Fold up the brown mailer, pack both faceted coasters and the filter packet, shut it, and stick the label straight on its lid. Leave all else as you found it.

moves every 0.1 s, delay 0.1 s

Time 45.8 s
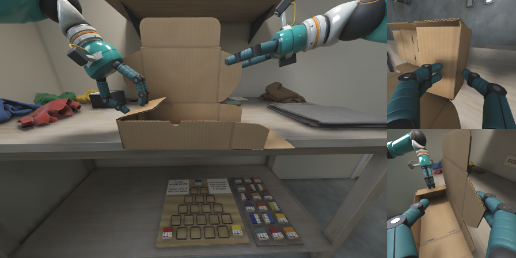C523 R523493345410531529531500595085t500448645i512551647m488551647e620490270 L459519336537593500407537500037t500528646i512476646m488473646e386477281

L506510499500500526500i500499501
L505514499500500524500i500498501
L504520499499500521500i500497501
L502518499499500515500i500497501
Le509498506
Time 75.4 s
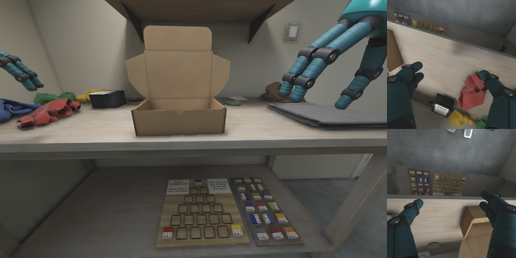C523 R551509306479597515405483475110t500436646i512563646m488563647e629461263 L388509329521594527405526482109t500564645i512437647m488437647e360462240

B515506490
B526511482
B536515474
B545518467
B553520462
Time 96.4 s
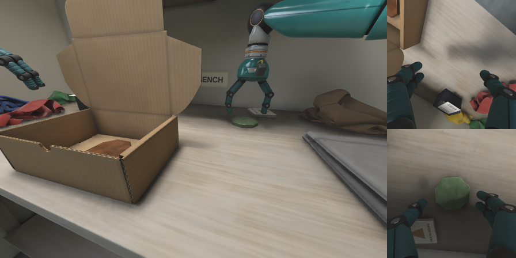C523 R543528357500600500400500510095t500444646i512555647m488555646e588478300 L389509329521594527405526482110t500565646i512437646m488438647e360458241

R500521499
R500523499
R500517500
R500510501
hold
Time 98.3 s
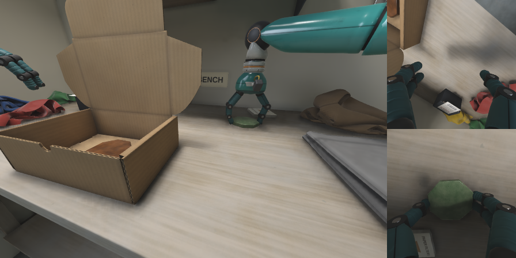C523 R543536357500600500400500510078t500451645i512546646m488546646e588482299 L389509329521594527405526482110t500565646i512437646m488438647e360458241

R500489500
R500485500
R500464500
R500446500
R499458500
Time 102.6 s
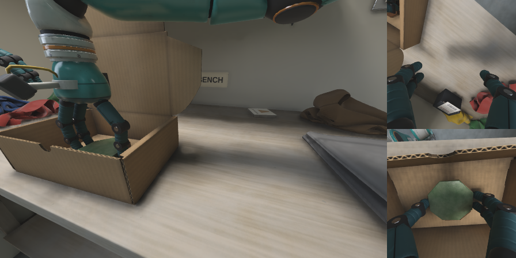C523 R453531307500600499404500529084t500448645i512549647m488549647e527470301 L389509329521594527405526482110t500565646i512437646m488438647e360458241

R514445488t500487500i500514500m500514500
R528456478t500490500
R544476475502499499500e539488511
R556494477503498499500e550496511
R562503478502498499500e555502509
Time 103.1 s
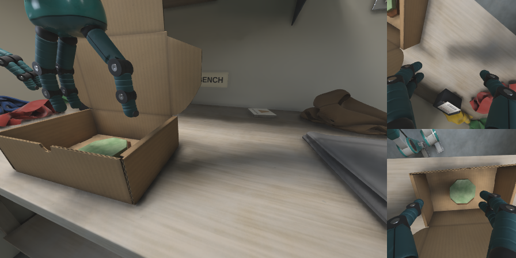C523 R467510298500600502404499528109t500436646i512562647m488563647e543461306 L389509329521594527405526482110t500565646i512437646m488438647e360458241

R563504478502498499500
R562504478502497498500
R562503479503497498500e555488496
R561503488502498499500e559483490
R559502502502498499500
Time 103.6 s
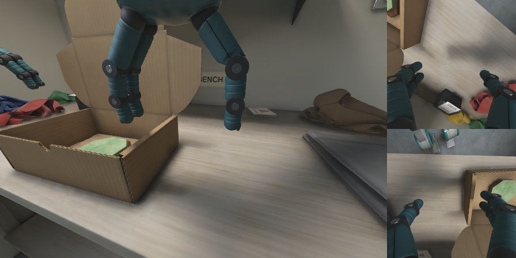C523 R500511287501600508403499523110t500435646i512563647m488563647e573458305 L389508329521594527405526482110t500565646i512437646m488438647e360458241

R552504523502498499500
R543504541502498499500
R536503552502498499500
R533503555503498499500
R533503557504498499500
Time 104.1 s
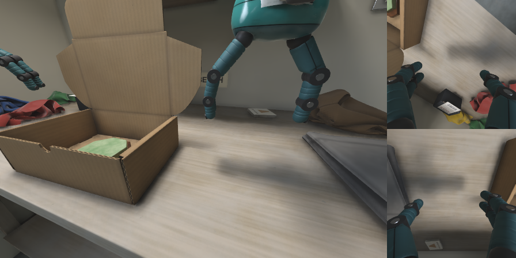C523 R526513308501599513402499519110t500435646i512563647m488563647e599459295 L389509329521594527405526482110t500565646i512437646m488438647e360458241

R533503557504497499500
R532503556504497499500
R532503556504498499500
R531504556504498500500
R532504556504498500500
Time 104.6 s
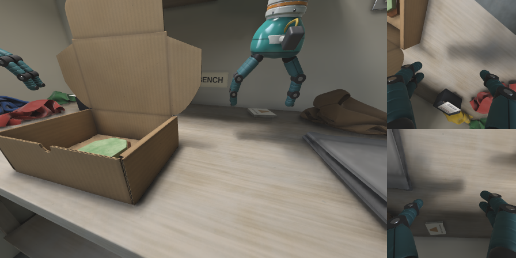C523 R544514338502598519401499515110t500435646i512563647m488563647e606461290 L389509329521594527405526482110t500565646i512437646m488438647e360458241

R532503556504497499500
R531503556504497499500
R531503557504498499500
R531504556504498499500
R531503557504497499500
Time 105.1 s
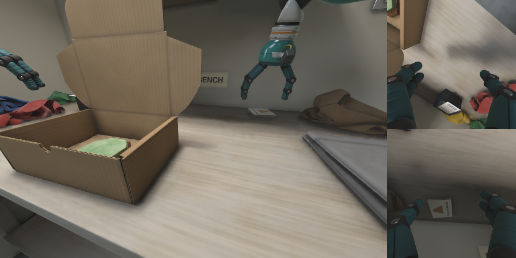C523 R561516369502597524401500511110t500435646i512563647m488563647e601464293 L389509329521594527405526482110t500565646i512437646m488438647e360458241

R528503553504497500500
R516502532
R504500511
hold
hold
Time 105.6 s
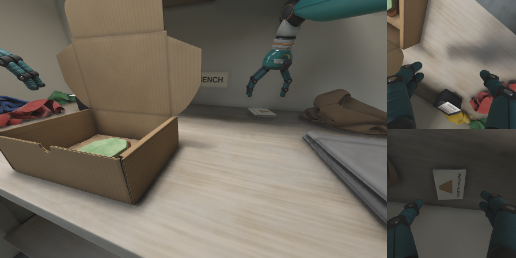C523 R569517383502596527400500508110t500435646i512563647m488563647e594465298 L389509329521594527405526482110t500565646i512437646m488438647e360458241

hold
hold
R499501501
hold
hold
hold
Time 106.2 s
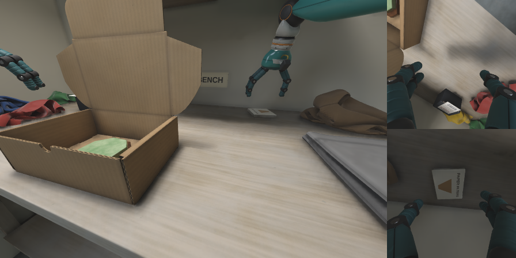C523 R569517383502596527400500508110t500435646i512563647m488563647e594465298 L389509329521594527405526482110t500565646i512437646m488438647e360458241

R503520503t500506500i500496500m500496500e499506501
R505538505500501499500t500507500i500495500m500495500e496515502
R504541505i500495500m500495500e494518502
R502530505i500497500m500497500
R501522503t500499500i500498500m500498500
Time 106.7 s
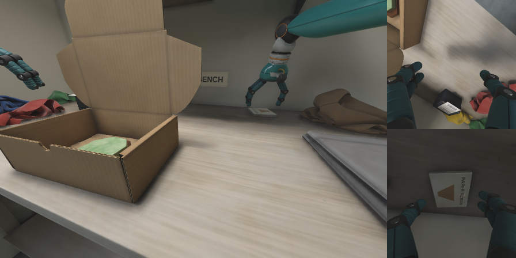C523 R571530385503596527400500509099t500442646i512558647m488558647e591471299 L389508329521594527405526482110t500565646i512437646m488438647e360458241

R500515501t500510501i500490501m500490501
R500507501t500501500i500497500m500497500
Rt500511501i500491501m500491501
Rt500496499i500502500m500504499
hold
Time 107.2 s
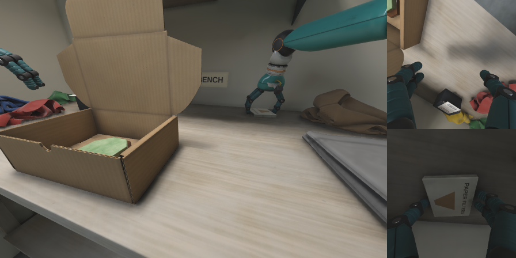C523 R570535386502596527400500508087t500449646i512555647m488551647e591473299 L389509329521594527405526482110t500565646i512437646m488438647e360458241

Ri500503500
Rt500503500i500496500m500495500
R500501500t500514500i500488500m500487500
R500500500i500487500
Ri500487500m500495500
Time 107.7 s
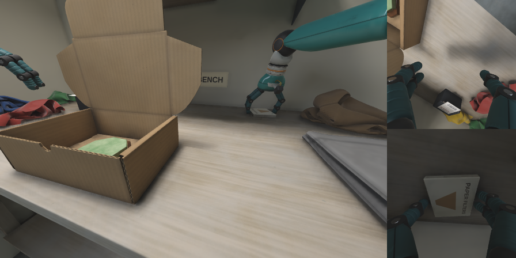C523 R570535386502596527400500508081t500451646i512550646m488548646e591473299 L389509329521594527405526482110t500565646i512437646m488438647e360458241

R501500500t500497500i500500501m500497500
Rt500501500i500498500m500494500
Rt500506500i500495501m500491500
R500500500t500508500i500494500m500493500
R500498500t500511500i500491500m500490500
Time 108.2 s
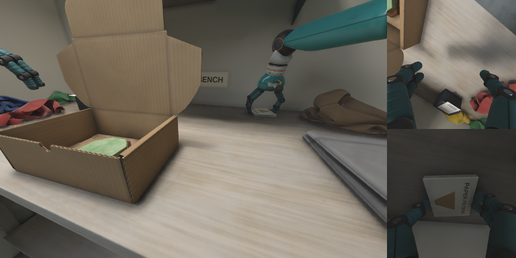C523 R571535386503596527400500509080t500451646i512549647m488546646e591473299 L389509329521594527405526482110t500565646i512437646m488438647e360458241

R500492499
R500480497
R499459494t500511500i500491500
R499445492t500511499i500489500m500496500
R500461494
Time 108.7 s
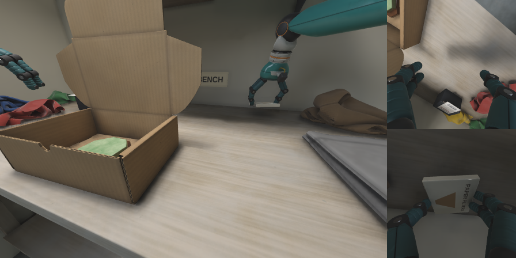C523 R571517383503596528400500509076t500452646i512549646m488542647e594466298 L389508329521594527405526482110t500565646i512437646m488438647e360458241

R500486498
hold
hold
R487499479e515496491
R475498458500501500500e527494484
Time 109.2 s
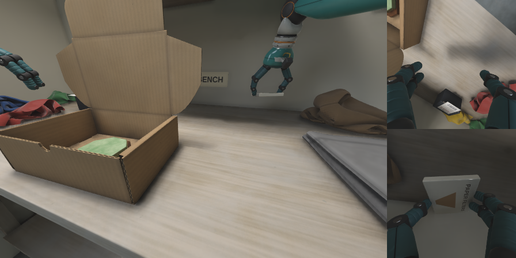C523 R568516380503596527400500509075t500453645i512549646m488542647e597464296 L389509329521594527405526482110t500565646i512437646m488438647e360458241

R470497446500502500500
R468498443499503500500
R466497442499503500500
R466498441
R466497441499502501500
